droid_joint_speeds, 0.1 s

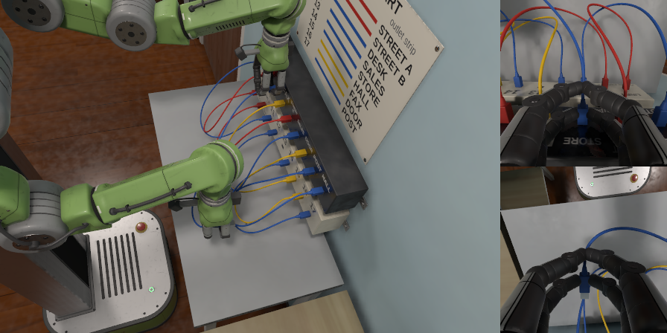R joints 1 -32 40 98 129 135 44, 350 -202 138, 0 0 -100, 9 100 0, 0, tips 18 -2 146, 18 7 146, -18 12 146, -18 -11 145. L joints -12 10 51 47 54 -139 -25, 559 93 238, -1 0 -100, 2 100 -1, 0, tips 19 3 146, 18 -6 146, -18 -12 146, -18 11 146. Torso joints 806. Base. Camera 257 -530 925, 24 49 -84, 95 -29 10

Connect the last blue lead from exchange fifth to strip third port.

[0.00, -0.02, 0.00, 0.02, 0.00, 0.00, 0.00, 1.00, 0.000, 0.000, 0.000, 0.000, 0.000, 0.000, 0.000, 0.000, 0.000, 0.000, 0.000, 0.000, -0.03, -0.29, 0.27, 0.03, 0.14, -0.21, 0.14, 1.00, 0.000, 0.000, 0.000, 0.000, 0.000, 0.000, 0.000, 0.000, 0.000, 0.000, 0.000, 0.000, 0.000, 0.000, 0.000, 0.00]
